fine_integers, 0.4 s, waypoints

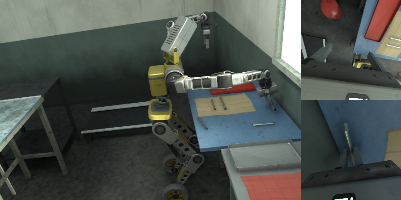R 628 -200 34, 26 0 -96, -96 1 -26, 17. L 313 294 309, 0 0 -100, 0 -100 0, 110. Base. Camera 77 -1657 897, -12 88 -46, 99 5 -15
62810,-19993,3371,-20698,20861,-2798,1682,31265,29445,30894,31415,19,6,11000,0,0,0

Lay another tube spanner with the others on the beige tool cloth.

47958,-15457,6246,-21344,21486,-1678,0,31227,29446,30909,31419,18,17,11000,-1,-5,-1
